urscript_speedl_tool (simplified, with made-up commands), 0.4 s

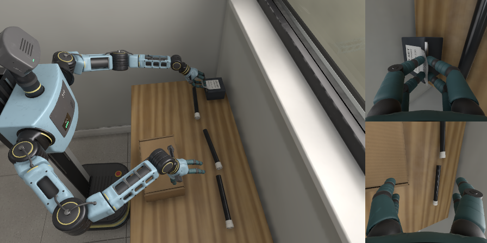R 16 926 432, 40 89 22, 88 -44 17, 112, tips 18 -67 131, 19 66 131, -19 65 131, -19 -67 131. L 119 1028 1063, 71 70 -2, -70 71 -8, 0, tips 19 6 132, 19 -10 131, -19 -9 132, -19 7 132. Base. Camera 1879, 0 80 60, 100 0 0

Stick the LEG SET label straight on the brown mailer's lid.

right: speedl(in_tool([0.000, 0.000, 0.000, 0.00, 0.00, 0.00]), a=5)
right: rq_move(0)
right: set_thumb([0.000, 0.000, 0.000])
right: set_index([0.000, 0.000, 0.000])
right: set_middle([0.000, 0.000, 0.000])
right: set_ring([0.000, 0.000, 0.000])
left: speedl(in_tool([0.000, -0.015, -0.008, 0.00, 0.00, 0.00]), a=5)
left: rq_move(254)
left: set_thumb([0.000, -0.020, -0.011])
left: set_index([0.000, 0.022, -0.012])
left: set_middle([0.000, 0.034, -0.017])
left: set_ring([0.000, -0.028, -0.015])
set_base([0.000, 0.000, 0.000])
